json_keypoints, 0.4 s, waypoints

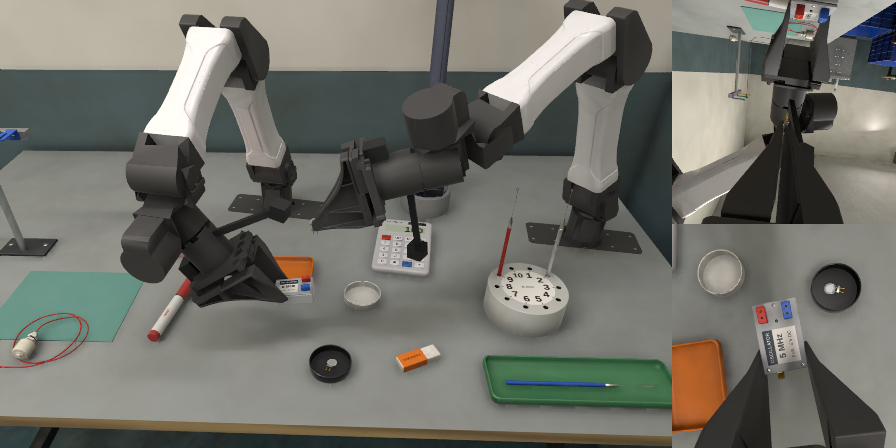R 397 -189 87, -8 54 -84, 98 18 3, 34. L 375 -132 191, 15 -95 -29, 99 13 7, 4. Camera 939 4 589, -81 -17 -57, -19 98 -1
{"right": {"points": [406.2, -253.2, 187.9, 370.2, -193.7, 86.4, 423.5, -183.8, 87.8]}, "left": {"points": [357.6, -18.9, 225.4, 387.2, -130.8, 191.4, 363.7, -134.0, 189.8]}}

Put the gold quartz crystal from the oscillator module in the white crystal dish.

{"right": {"points": [427.1, -292.2, 146.8, 393.9, -242.7, 40.3, 436.6, -231.1, 41.6]}, "left": {"points": [331.9, 2.7, 214.7, 357.7, -93.5, 146.9, 336.0, -95.9, 145.7]}}
